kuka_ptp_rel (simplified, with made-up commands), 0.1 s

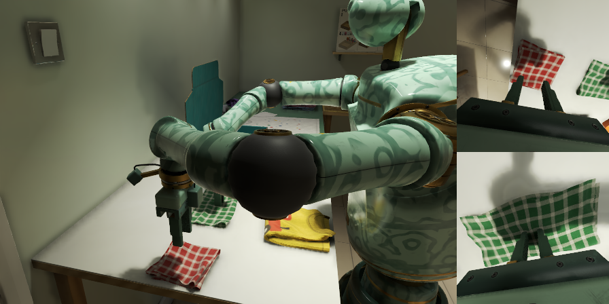R joints 102 11 -103 85 115 -91 101, 522 -8 794, 0 1 -100, 1 -100 -1, 20. L joints 117 52 -109 104 -113 96 21, 519 270 870, -1 -1 -100, 0 -100 1, 38. Torso joints 212. Base. Camera 284 767 1266, 24 -90 -37, -97 -26 0

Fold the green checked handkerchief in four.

R: PTP_REL {A1 0.05, A2 -0.05, A3 -0.07, A4 0.08, A5 -0.11, A6 -0.03, A7 0.06}
R: GRIP(17.3)
